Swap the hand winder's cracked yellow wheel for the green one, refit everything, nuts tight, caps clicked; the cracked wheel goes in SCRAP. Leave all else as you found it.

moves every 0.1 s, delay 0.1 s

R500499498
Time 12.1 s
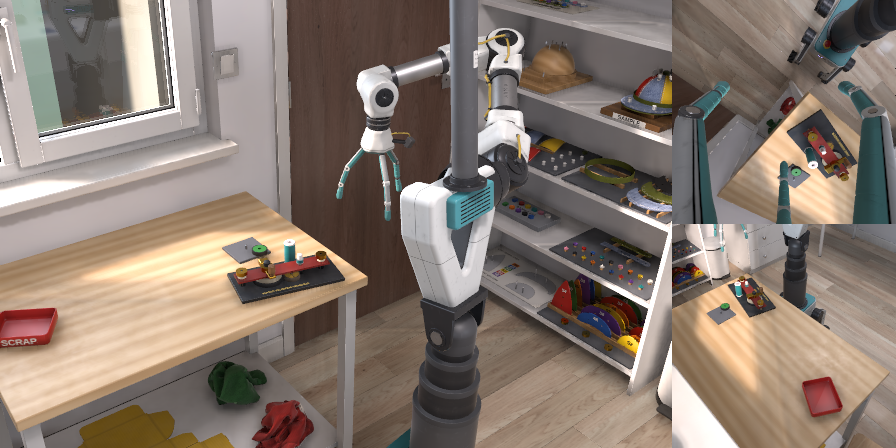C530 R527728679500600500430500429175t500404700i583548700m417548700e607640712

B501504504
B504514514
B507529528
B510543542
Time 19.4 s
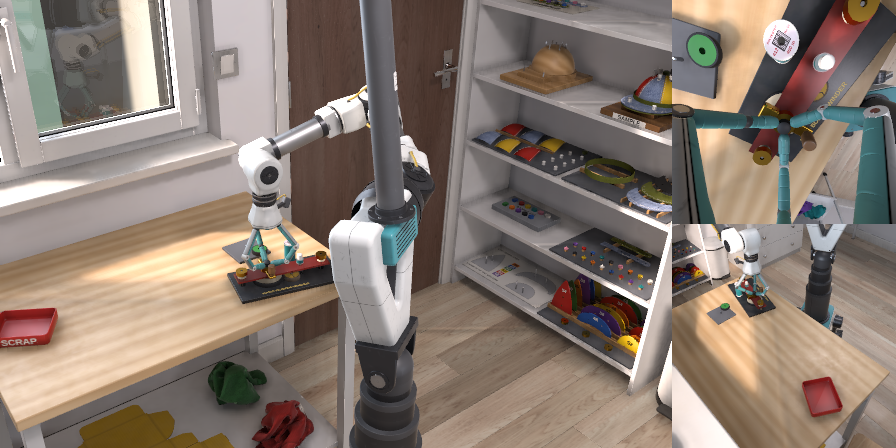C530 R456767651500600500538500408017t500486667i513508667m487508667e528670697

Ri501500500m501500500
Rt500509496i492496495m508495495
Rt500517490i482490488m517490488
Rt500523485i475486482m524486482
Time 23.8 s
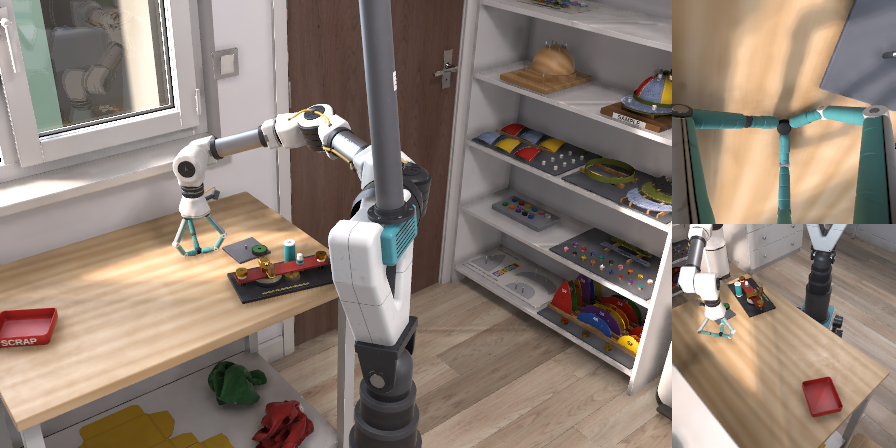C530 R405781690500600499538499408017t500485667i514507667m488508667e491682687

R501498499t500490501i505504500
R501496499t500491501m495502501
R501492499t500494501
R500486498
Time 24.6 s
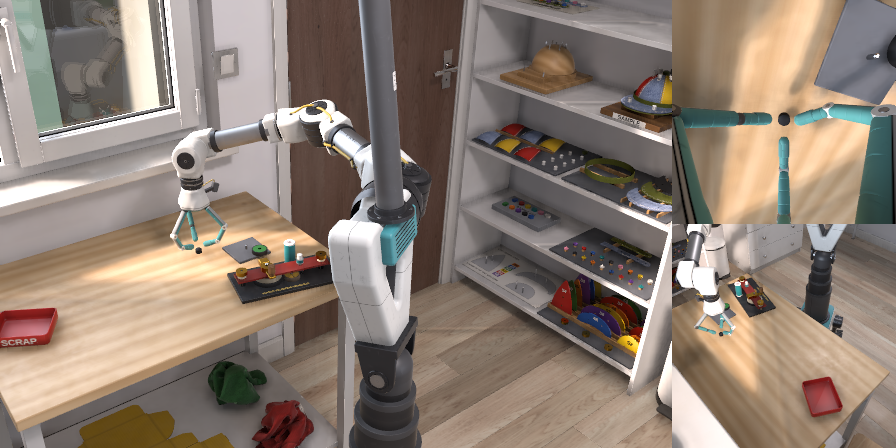C530 R405774690500600499539499408032t500476668i519511667m481511668e492679688

Re499494499
hold
hold
Ri501500501
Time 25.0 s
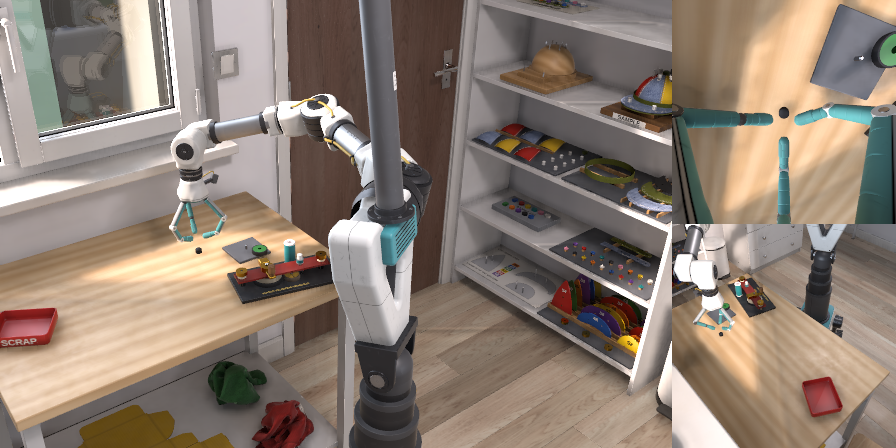C530 R405769690500600499539499408032t500477668i519511667m481511668e493675688

Rt500491510i507504510m493504510
Rt500468526i526515526m473515526
Rt500443530i549528531m451528531
Rt500444520i554531520m446531520
Rt500466506m465521506
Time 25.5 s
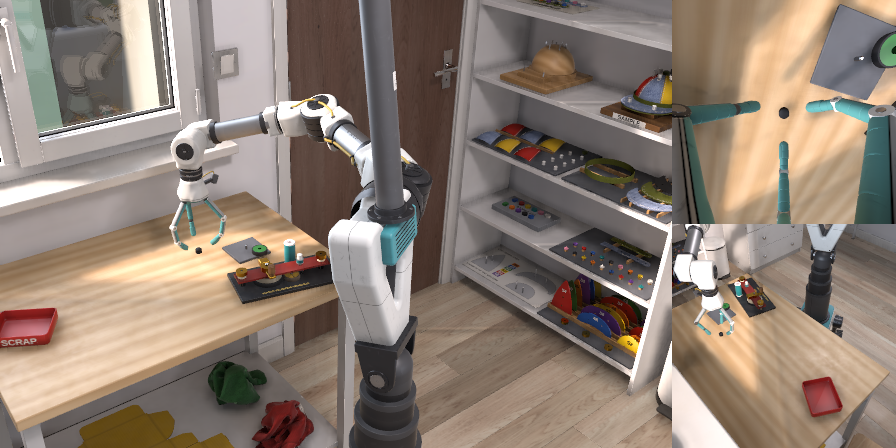C530 R406769690500600499538499408097t500443694i547527694m453527694e493675688

Rt500483499i515509499m484509499
Rt500493499
hold
R502497498t500504500i498499500m502499500
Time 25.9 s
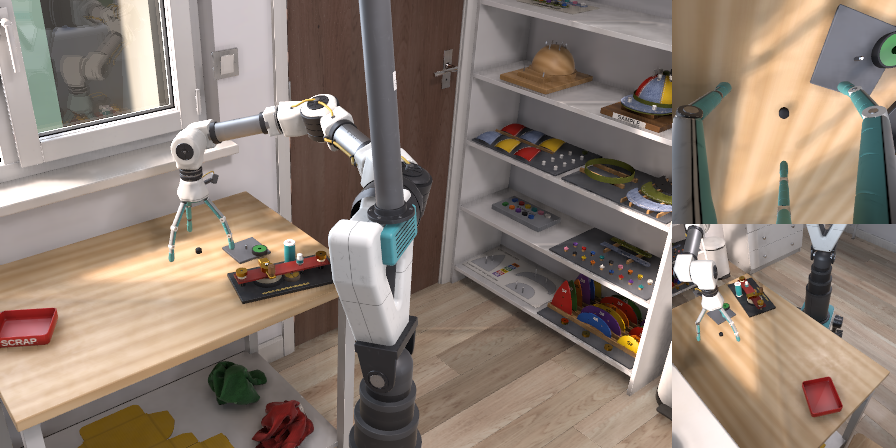C530 R406769690500600499538499408175t500405699i583548700m417548700e493675688

R509490493t500510500i493496500m508496500
R518482486t500512500i490494500m511494500
R529475478t500512500i490494500m510495500
R538474471t500512500i490494500m510495500
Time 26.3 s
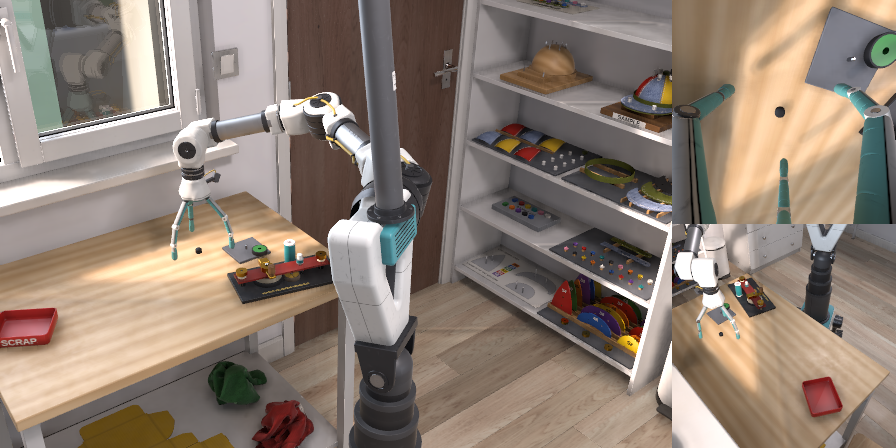C530 R408766688500600499538499408161t500414700i576544700m424544700e496673689

R544475467t500512500i490494500m510494500
R547478465t500512500i490494500m510494500
R548479463t500512500i490494500m510494500
R549482463500500499500t500512500i490494500m510494500e536491508
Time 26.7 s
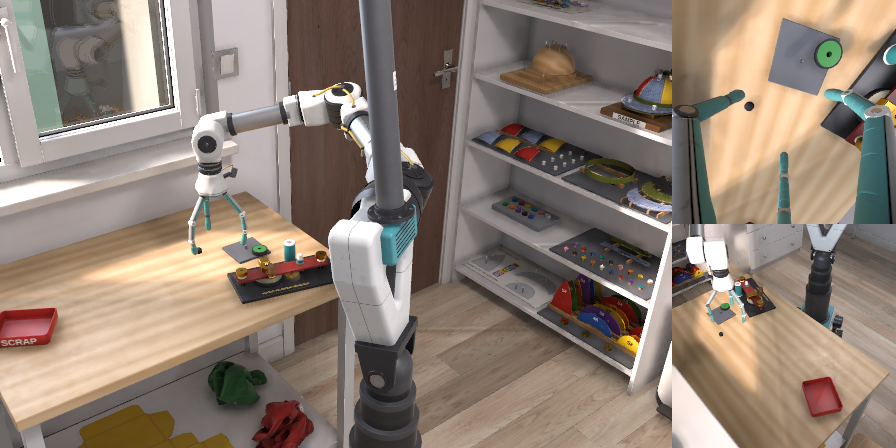C530 R422758678499600500538500408131t500429700i563536700m437536700e509668693

R549486463t500512500i490494500m510494500
R550491463t500512500i490494500m510494500
R550498463500500499500t500512500i490494500m510494500
R548504464t500511500i490494500m510494500
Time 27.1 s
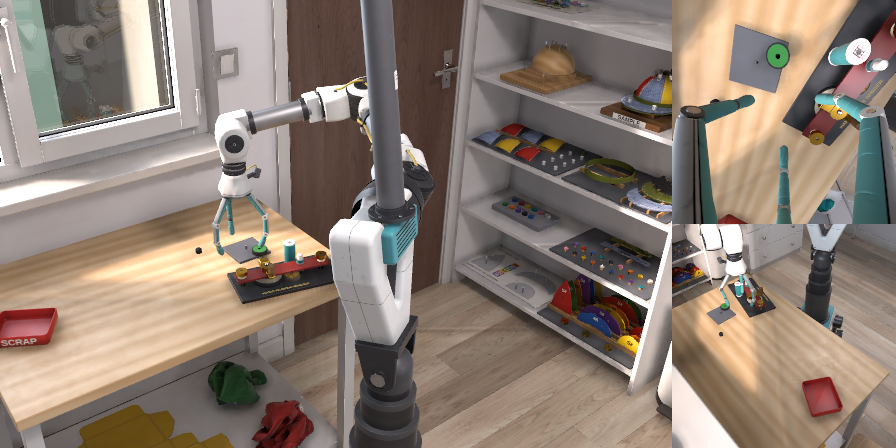C530 R439753665500600500538500408102t500445700i551529700m449529700e522666695

R541510469500500500500t500505500i491495500m509495500
R532513475t500503500i496498500m504498500
R519510484t500502500
R509505492t500507499i494496499m506496499
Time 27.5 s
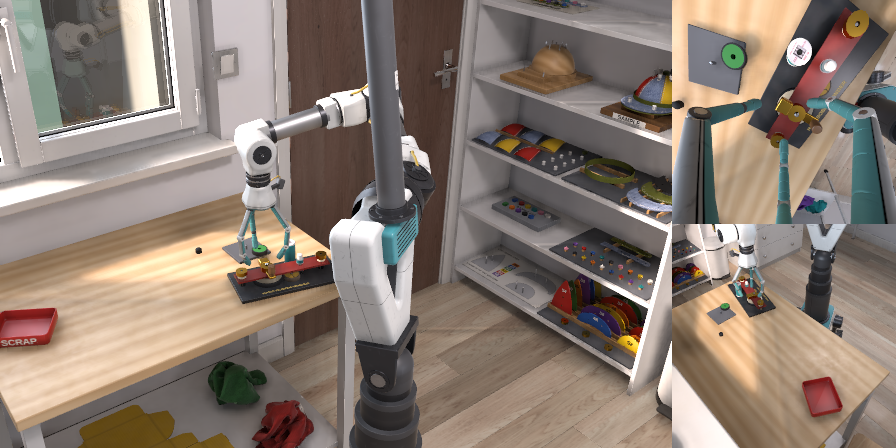C530 R454756654499600501538501408079t500455700i540523700m460523700e530669697

Rt500501500i498499500m502499500e501499499
hold
hold
hold
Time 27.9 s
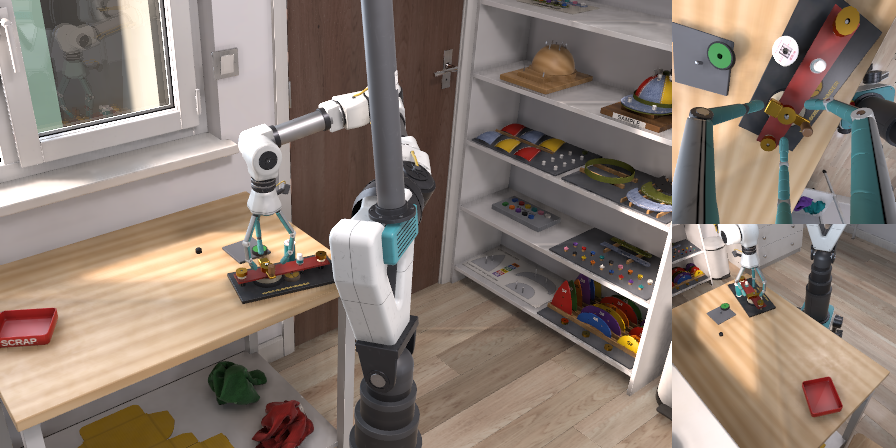C530 R456758653500600500538500408073t500457699i537521699m463521700e531669697

R500504499t500503500i497499500m503498500
R500509499t500505500i496498500m504497500
R500513499t500505500i496497500m504497500
R500511499t500505500i496497500m505497500
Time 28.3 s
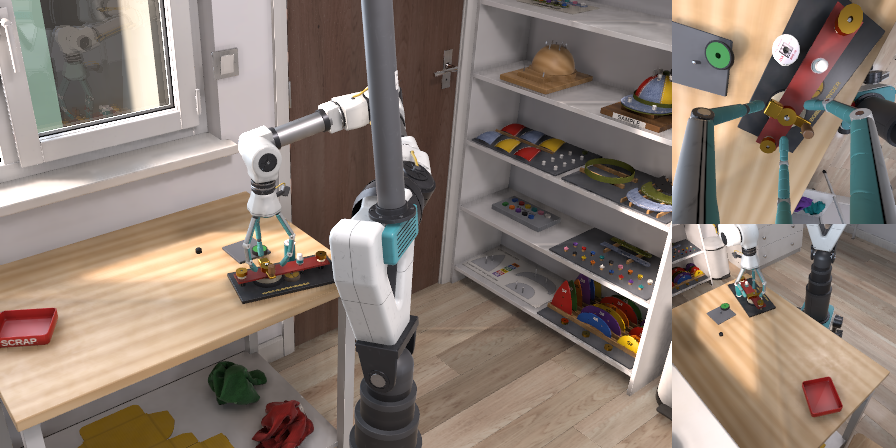C530 R456760653500600500538500408067t500460700i535520700m465520700e531669697

R500507499t500505500i496497500m505498500
Rt500505500i495498500m505498500
Rt500500499i495498500m505497500
Rt500499500i495498500m505497500
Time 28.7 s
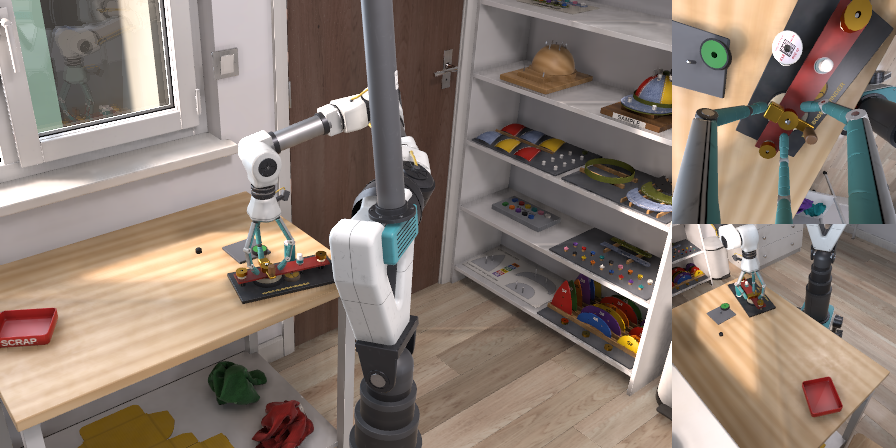C530 R456763653500600500538500408056t500465700i530517700m471517700e530670697

R501499498i495497500m505497500
Ri496497500m505497500
Ri495497500m505497500
Ri495497500m505497500
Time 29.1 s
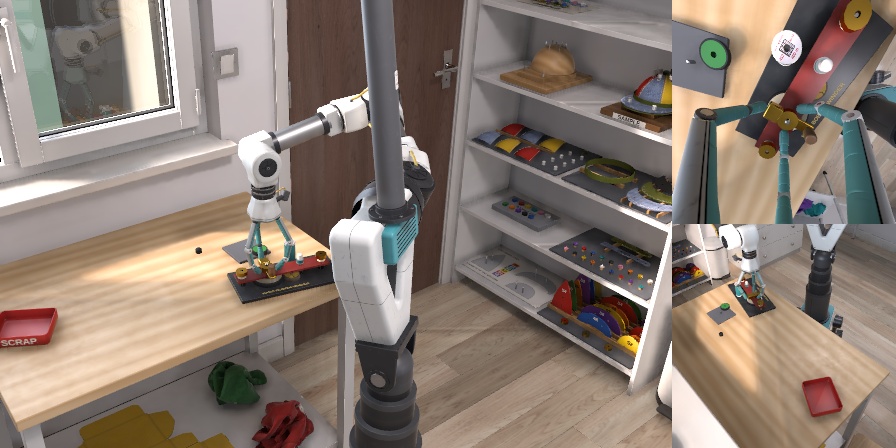C530 R456763653500600500538500408048t500463700i524514700m477513700e530671697

Ri495497500m505497500
Ri495497500m505497500
Ri495497500m505497500
Rt500505499i495497498m505497498
Rt500509498i490494496m510494496
Rt500514497i485492494m516492494
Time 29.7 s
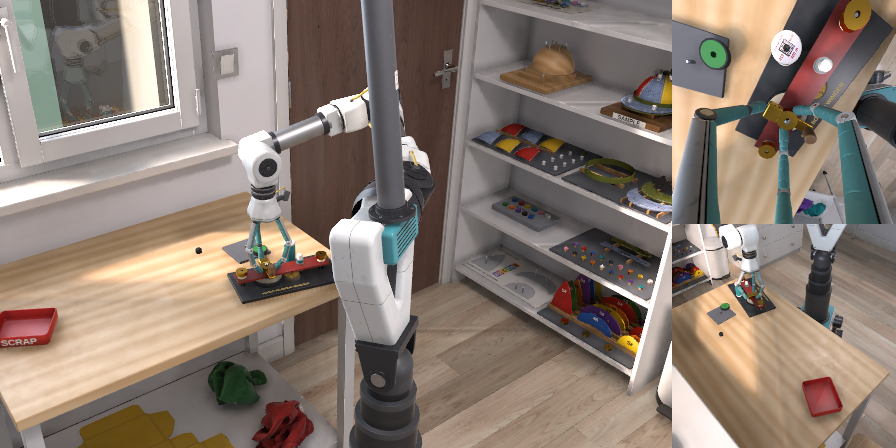C530 R456763653500600500538500408040t500464700i520511700m481510700e530671697

R500495499t500516497i481490493m519490493
R501489499m519489493e503496500
R500481499i481489493m520489492e505493498
R499476497t500514497
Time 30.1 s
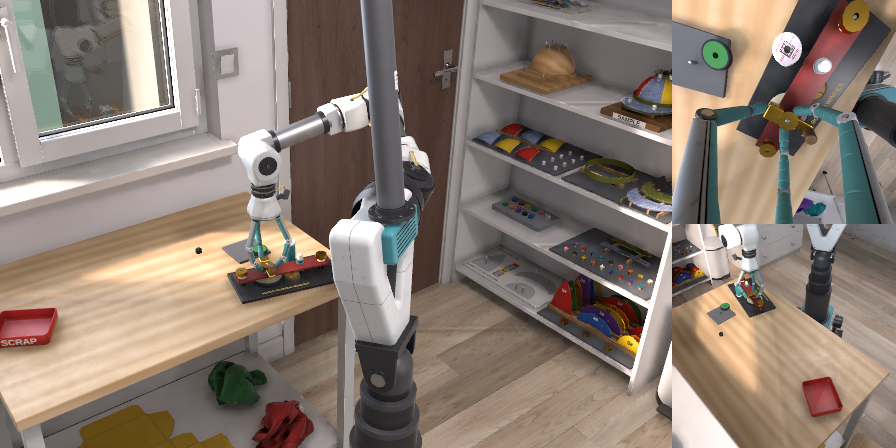C530 R456761653500600500538500408038t500466699i519511699m482510700e530670697

R490474489
R479475478
R464482466
R453490457e436483483
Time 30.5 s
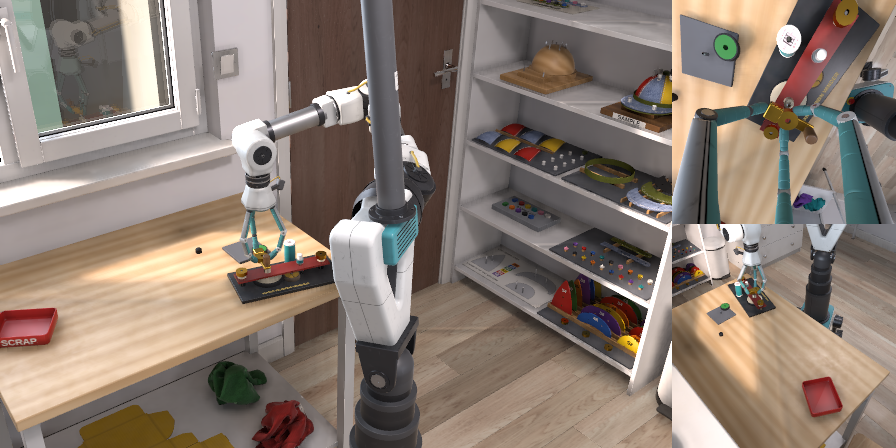C530 R451753649500600500538500408038t500466699i519511699m482510699e527666696

R449504453e430489479
R449515453e431496475
R454529456e436508475
R458538460i480490493e441515474
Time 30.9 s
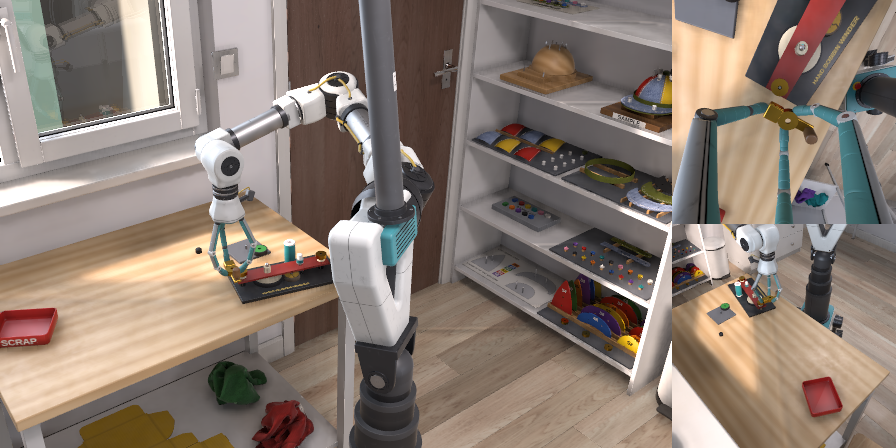C530 R434755633500600501538500408038t500466699i519511699m482510699e503661689

R467543467
R474540475
R486528485
R494515493
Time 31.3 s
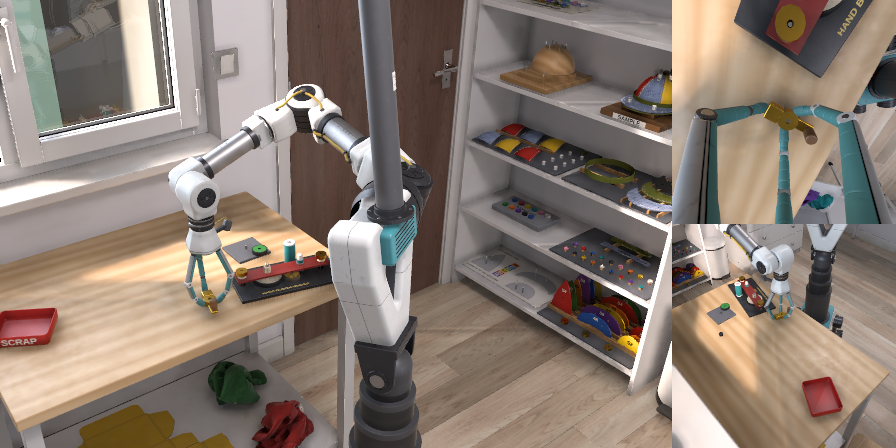C530 R422770623501600500538500408038t500466699i519511699m482510699e484666681

R499506498
R501502499
R501501499
hold
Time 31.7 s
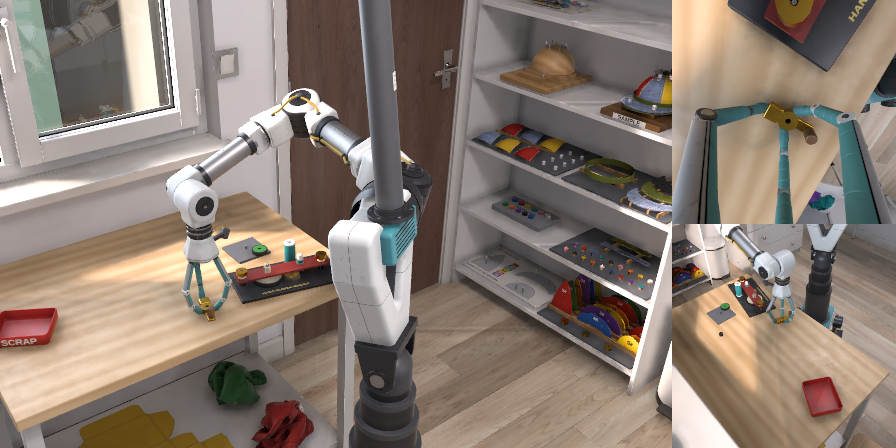C530 R421773622500600500538500408038t500466699i519511699m482510699e481669679

hold
Rt500511498i485493495m515493495
Rt500504500i495497499m505497499
Rt500499500i501500500m499500500
Rt500499500i501501500m499500500
R501494499t500498500i502501500m499501500
R501487499t500498500i502501500m498501500
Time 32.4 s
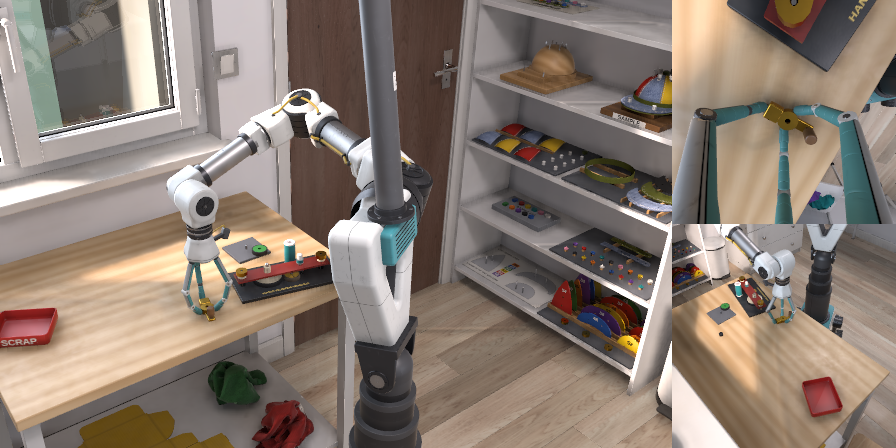C530 R421773622500600500538500408042t500464699i520512700m480511700e481669680

R500477499t500494500i506503500m494504500
R500472499t500490500i514508500m485509500
R500477499t500493500
Rt500498500
